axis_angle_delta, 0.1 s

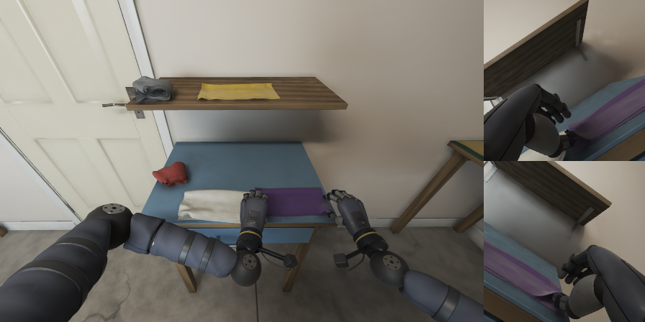R 533 -284 834, 77 15 -62, 62 7 78, 23, tips 15 28 124, 21 66 125, 4 65 125, -13 66 121, -28 68 109. L 533 -67 837, 77 -18 -62, -61 8 -79, 23, tips 15 -28 124, 21 -65 126, 4 -65 125, -13 -66 122, -28 -68 109. Base. Head 0 38. Camera 137 0 1328, 79 0 -62, 0 -100 0

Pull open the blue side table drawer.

right position: -1.1 -0.1 0.2; rotation: -0.49 -0.85 0.19 0.1; gripper: 2.3; thumb: 0.0 0.0 0.0; index: 0.0 0.0 0.0; middle: 0.0 0.0 0.0; ring: 0.0 0.0 0.0; little: 0.0 0.0 0.0
left position: -1.1 0.1 0.1; gripper: 2.2; thumb: 0.0 -0.1 0.0; index: 0.0 0.0 -0.1; middle: 0.0 0.0 0.0; ring: 0.0 0.0 0.0; little: 0.0 0.0 0.0
base: 0.0 0.0 0.0
head: 0.1 -0.1
